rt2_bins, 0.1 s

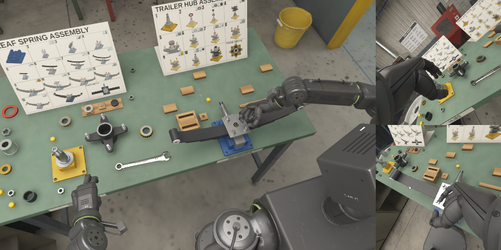R 410 -3 162, -53 65 -54, 82 22 -53, 14, tips 14 20 90, 14 57 91, 5 36 62, -8 34 55, -18 33 50. L 311 516 214, 42 0 -91, -91 0 -42, 36, tips 12 -15 104, 19 -64 105, 6 -64 105, -8 -34 56, -18 -33 50. Base. Camera 40 351 988, 45 -17 -88, -30 -95 3

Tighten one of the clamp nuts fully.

0 129 127 126 125 117 139 212 128 128 128 128 128 128 128 128 128 128 128 128 128 128 128 128 128 128 128 128 128 141 128 128 128 128 128 128 128 128 128 128 128 128 128 128 128 128 128 128
